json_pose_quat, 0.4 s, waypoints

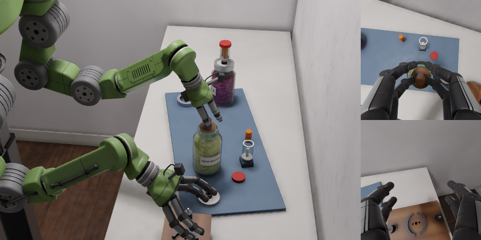R 568 -207 235, 81 -14 -57, -17 -98 0, 110, tips 18 -63 147, 18 63 147, -18 63 147, -18 -63 147. L 567 198 220, 40 13 -91, 31 -95 0, 14, tips 18 15 147, 18 -15 146, -18 -16 147, -18 16 147. Base. Camera 615 -1009 1143, -10 78 -61, 99 12 0
{"right": {"position": [0.568, -0.207, 0.235], "rotation": [0.039, 0.883, -0.077, 0.460], "gripper": 0.110, "thumb": [0.018, -0.063, 0.147], "index": [0.018, 0.063, 0.147], "middle": [-0.018, 0.063, 0.147], "ring": [-0.018, -0.063, 0.147]}, "left": {"position": [0.567, 0.198, 0.220], "rotation": [0.034, -0.965, -0.152, -0.211], "gripper": 0.014, "thumb": [0.018, 0.015, 0.147], "index": [0.018, -0.015, 0.146], "middle": [-0.018, -0.016, 0.147], "ring": [-0.018, 0.016, 0.147]}, "base": [0.000, 0.000, 0.000]}

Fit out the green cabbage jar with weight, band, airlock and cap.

{"right": {"position": [0.569, -0.207, 0.234], "rotation": [0.039, 0.884, -0.077, 0.460], "gripper": 0.111}, "left": {"position": [0.568, 0.198, 0.197], "rotation": [0.034, -0.965, -0.152, -0.212], "index": [0.018, -0.015, 0.147], "middle": [-0.018, -0.004, 0.143], "ring": [-0.018, 0.006, 0.143]}}
